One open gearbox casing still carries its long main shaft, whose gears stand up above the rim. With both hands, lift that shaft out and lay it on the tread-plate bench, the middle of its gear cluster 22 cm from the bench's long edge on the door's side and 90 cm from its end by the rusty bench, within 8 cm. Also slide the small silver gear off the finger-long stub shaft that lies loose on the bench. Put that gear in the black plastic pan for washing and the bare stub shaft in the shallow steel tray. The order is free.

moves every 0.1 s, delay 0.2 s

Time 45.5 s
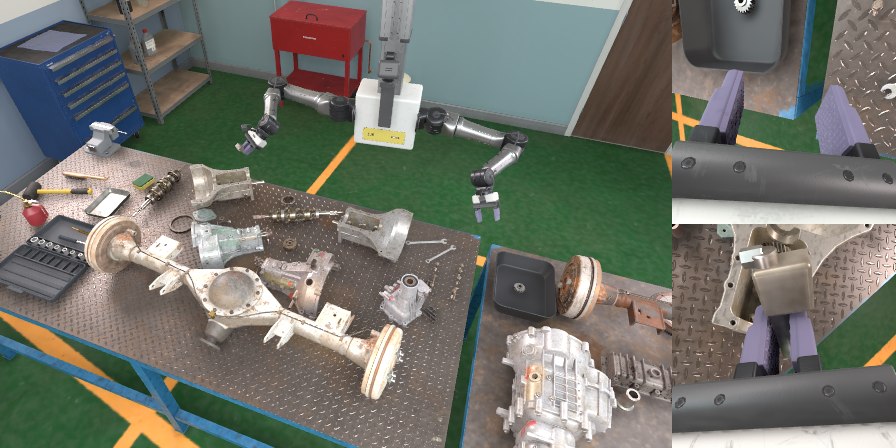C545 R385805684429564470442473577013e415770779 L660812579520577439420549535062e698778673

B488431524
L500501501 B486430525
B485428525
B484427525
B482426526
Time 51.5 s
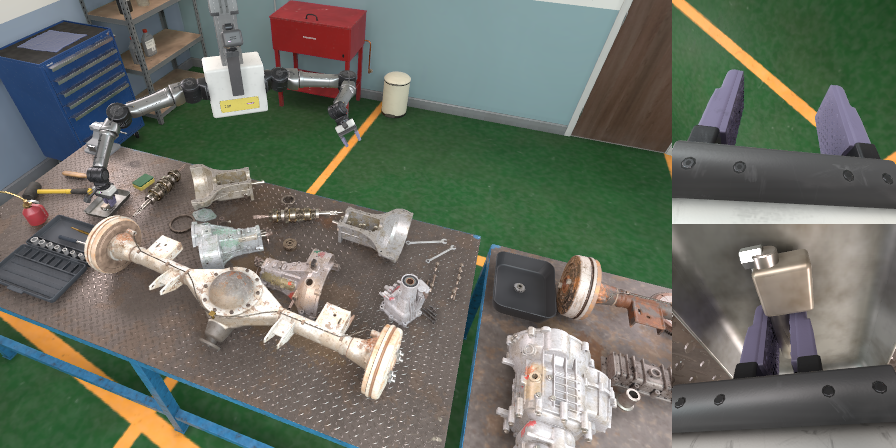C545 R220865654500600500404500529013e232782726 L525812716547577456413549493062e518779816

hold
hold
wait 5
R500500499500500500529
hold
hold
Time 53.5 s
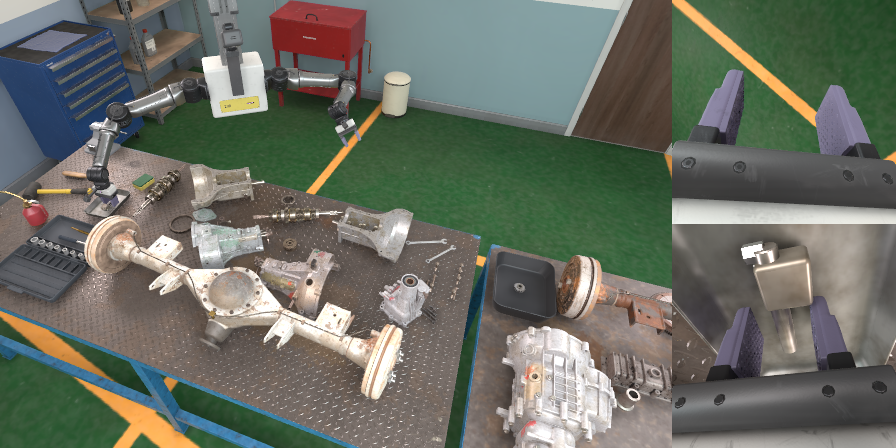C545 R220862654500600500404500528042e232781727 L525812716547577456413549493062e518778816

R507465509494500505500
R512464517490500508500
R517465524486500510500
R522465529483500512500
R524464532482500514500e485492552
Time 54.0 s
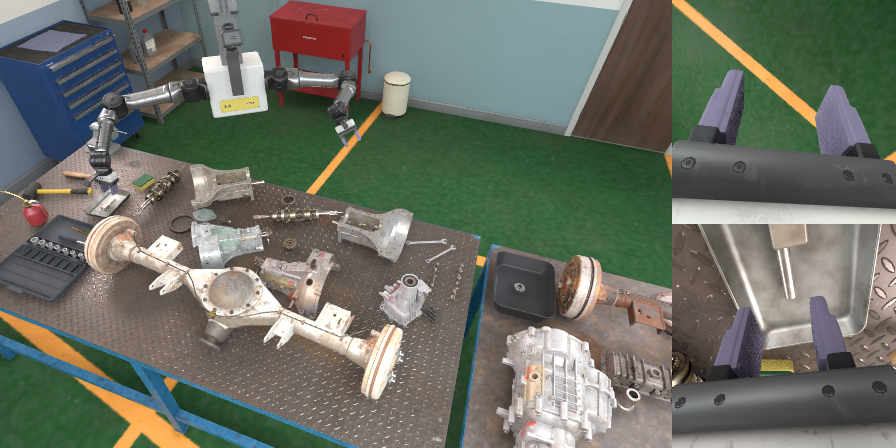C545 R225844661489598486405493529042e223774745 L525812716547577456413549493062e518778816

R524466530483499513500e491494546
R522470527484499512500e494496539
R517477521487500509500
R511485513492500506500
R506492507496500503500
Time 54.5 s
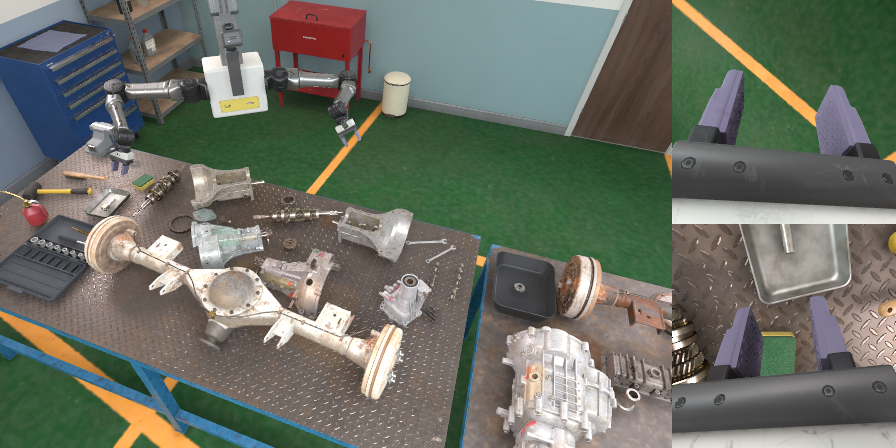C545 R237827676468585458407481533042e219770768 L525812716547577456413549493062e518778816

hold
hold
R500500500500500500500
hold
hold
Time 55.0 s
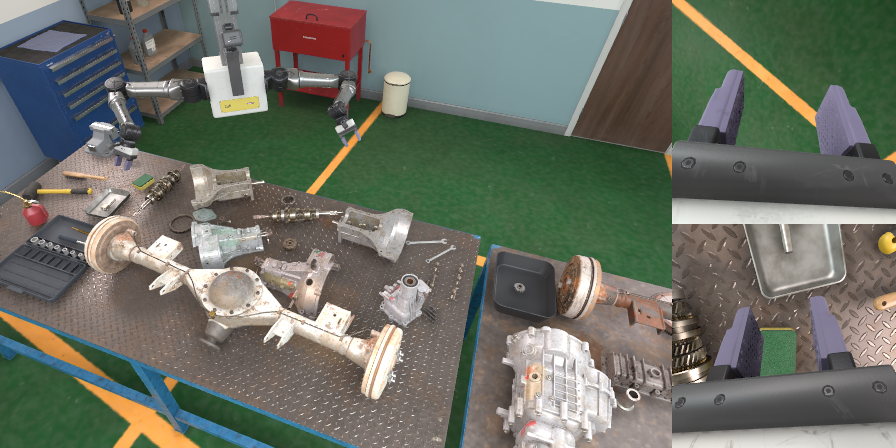C545 R238825677465582454408480533042e219770770 L525812716547577456413549493062e518778816

hold
hold
hold
hold
hold
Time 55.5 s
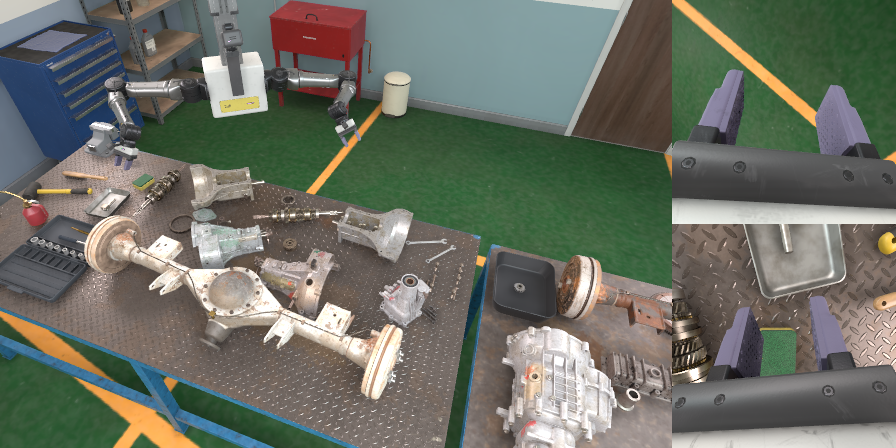C545 R238825678465582454408480534042e219770770 L525812716547577456413549493062e518778816

done
